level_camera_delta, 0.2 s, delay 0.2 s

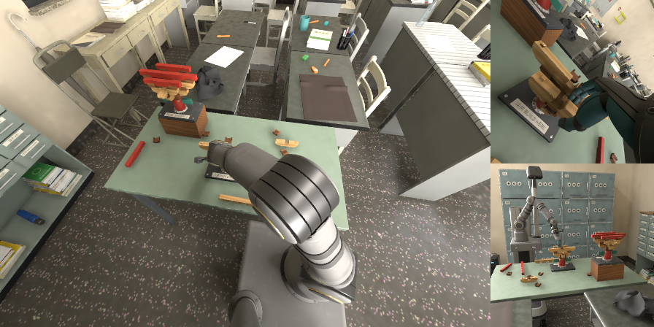R -74 590 405, -1 100 1, 13 -1 99, 38, tips 10 15 104, 17 65 105, 4 65 105. Base. Head 10 57. Camera 763, 0 84 55, 100 0 0

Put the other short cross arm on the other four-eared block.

R501482501500500500498t503501500i500498500m500500500
